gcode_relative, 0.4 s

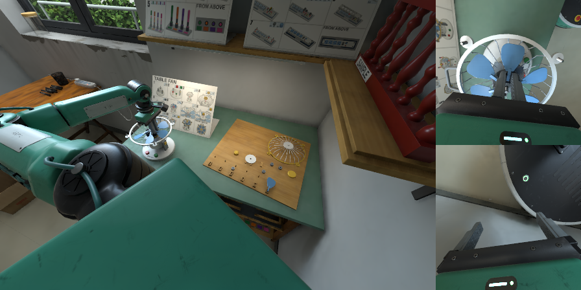R -82 -305 435, 0 1 -100, 64 77 1, 110. L 274 683 944, 0 1 -100, -90 -43 0, 11. Base. Head 46 49. Camera 104 58 1472, 46 47 -75, 72 -70 0

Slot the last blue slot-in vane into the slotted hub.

T2 G91 G1 X0.0 Y-0.2 Z4.5 A0.0 B0.0 C0.0 S20.2
